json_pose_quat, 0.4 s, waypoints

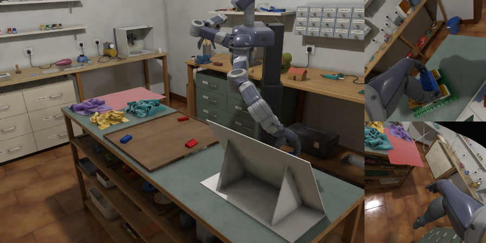R 302 -500 310, 0 0 -100, 100 0 0, 96, tips 15 -12 123, 21 106 124, 4 106 125, -13 107 122, -28 104 102. L -77 766 95, -3 -1 -100, 92 38 -3, 57, tips 15 -11 124, 24 -83 125, 7 -83 125, -10 -43 56, -22 -42 51. Base. Camera 171 1853 707, 14 -91 -39, -99 -13 -5
{"right": {"position": [0.302, -0.500, 0.310], "rotation": [0.001, -0.707, -0.707, -0.001], "gripper": 0.096, "thumb": [0.015, -0.012, 0.123], "index": [0.021, 0.106, 0.124], "middle": [0.004, 0.106, 0.125], "ring": [-0.013, 0.107, 0.122], "little": [-0.028, 0.104, 0.102]}, "left": {"position": [-0.077, 0.766, 0.095], "rotation": [0.011, -0.556, -0.831, 0.012], "gripper": 0.057, "thumb": [0.015, -0.011, 0.124], "index": [0.024, -0.083, 0.125], "middle": [0.007, -0.083, 0.125], "ring": [-0.010, -0.043, 0.056], "little": [-0.022, -0.042, 0.051]}, "base": [0.000, 0.000, 0.000]}

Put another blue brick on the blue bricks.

{"right": {"position": [0.302, -0.498, 0.312], "rotation": [0.000, -0.707, -0.707, 0.001]}, "left": {"position": [-0.077, 0.766, 0.093], "rotation": [0.009, -0.556, -0.831, 0.015], "gripper": 0.063, "thumb": [0.015, -0.007, 0.124], "index": [0.024, -0.086, 0.125], "middle": [0.006, -0.086, 0.125]}}
